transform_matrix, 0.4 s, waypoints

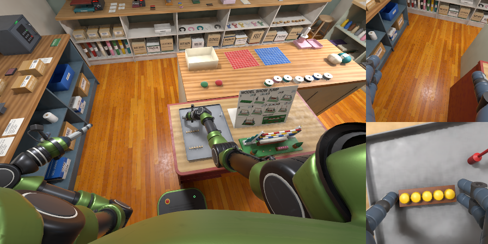R 675 -168 27, 43 -8 -90, -13 -99 3, 86, tips 0 -52 145, 12 51 146, -12 51 147. L 420 400 458, 81 14 -58, 17 -98 0, 126, tips 0 75 145, 12 -74 147, -12 -74 147. Base. Camera 101 -10 953, 51 -8 -86, -16 -99 0
right matrix: 0.893 -0.126 0.432 0.675 -0.100 -0.992 -0.083 -0.168 0.439 0.030 -0.898 0.027; gripper: 0.086; thumb: 0.000 -0.052 0.145; index: 0.012 0.051 0.146; middle: -0.012 0.051 0.147
left matrix: 0.567 0.175 0.805 0.420 0.102 -0.985 0.142 0.400 0.818 0.001 -0.576 0.458; gripper: 0.126; thumb: 0.000 0.075 0.145; index: 0.012 -0.074 0.147; middle: -0.012 -0.074 0.147
base: 0.000 0.000 0.000

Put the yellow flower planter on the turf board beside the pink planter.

right matrix: 0.893 -0.127 0.433 0.675 -0.100 -0.991 -0.083 -0.168 0.440 0.031 -0.898 0.024; gripper: 0.062; thumb: 0.000 -0.041 0.145; index: 0.012 0.042 0.146; middle: -0.012 0.044 0.146
left matrix: 0.567 0.175 0.805 0.420 0.102 -0.985 0.142 0.400 0.817 0.002 -0.576 0.458
